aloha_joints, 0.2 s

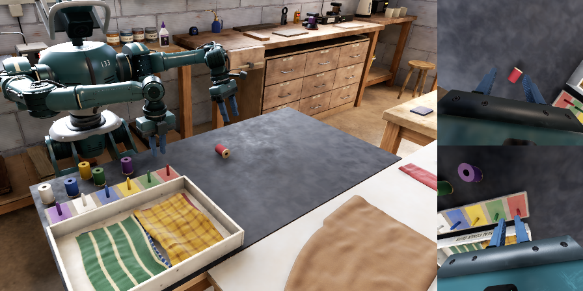R joints 97 -3 -89 65 -84 94 -112, 486 77 116, 0 0 -100, -1 100 0, 19. L joints 105 74 -92 111 82 -89 -122, 466 381 155, 33 11 -94, 37 -93 2, 56. Torso joints 289. Base. Camera 1314 -293 651, -70 51 -50, 58 81 2
[1.836, 1.292, -1.597, 1.931, 1.429, -1.550, -2.135, 0.51, 1.696, -0.051, -1.553, 1.135, -1.466, 1.635, -1.957, 0.18, 0.289, 0.000, 0.000, 0.000]

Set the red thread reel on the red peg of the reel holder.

[1.786, 1.384, -1.612, 2.073, 1.318, -1.406, -2.146, 0.54, 1.709, 0.049, -1.539, 1.295, -1.451, 1.648, -1.895, 0.26, 0.289, 0.000, 0.000, 0.000]
